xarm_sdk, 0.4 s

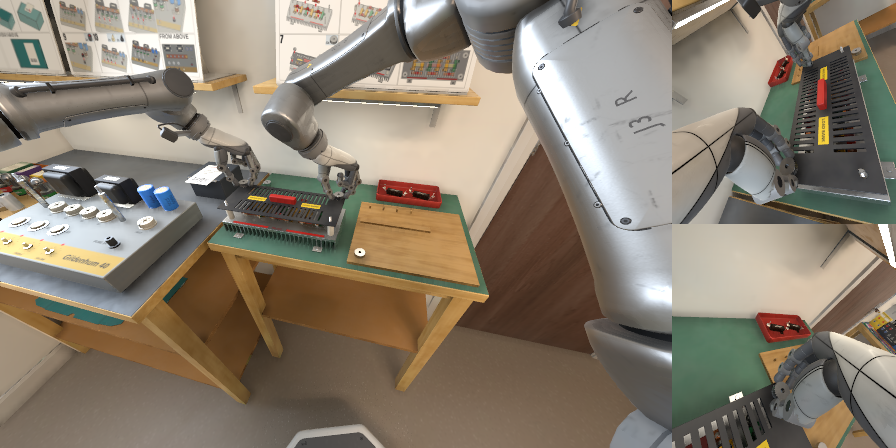R 634 -50 98, 0 0 -100, 33 -94 0, 21, tips 16 33 134, 26 70 136, 6 71 135, -11 46 61. L 720 212 99, 0 1 -100, -26 96 1, 21, tips 16 -33 134, 27 -71 136, 7 -71 135, -11 -46 60. Base. Head -5 41. Camera 142 -5 421, 75 -6 -65, -8 -100 0
right.set_servo_cartesian([633.6, -50.5, 98.1, 179.9, -0.1, 19.3])
right.set_gripper_position(176)
right.move_thumb(15.7, 33.2, 134.1)
right.move_index(26.3, 70.5, 135.7)
right.move_middle(6.1, 71.4, 134.6)
right.move_ring(-10.7, 46.1, 61.1)
left.set_servo_cartesian([719.6, 212.3, 98.9, 179.5, 0.0, -164.7])
left.set_gripper_position(176)
left.move_thumb(15.7, -33.0, 134.2)
left.move_index(26.9, -70.8, 136.0)
left.move_middle(7.1, -70.6, 135.4)
left.move_ring(-10.7, -46.2, 60.3)
base.move(0.0, 0.0, 0.0)
head.move(-4.7, 40.6)

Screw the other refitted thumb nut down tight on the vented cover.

right.set_servo_cartesian([632.5, -51.8, 99.3, 180.1, -0.3, 65.7])
right.set_gripper_position(220)
right.move_thumb(15.7, 30.2, 134.1)
right.move_index(26.2, 72.8, 134.8)
right.move_middle(6.1, 73.3, 134.9)
right.move_ring(-10.7, 46.1, 61.3)
left.set_servo_cartesian([717.7, 210.0, 100.6, 179.9, -0.1, -124.3])
left.set_gripper_position(243)
left.move_thumb(14.6, -28.9, 134.2)
left.move_index(26.7, -74.1, 136.0)
left.move_middle(7.1, -75.1, 135.5)
left.move_ring(-10.7, -45.8, 60.4)
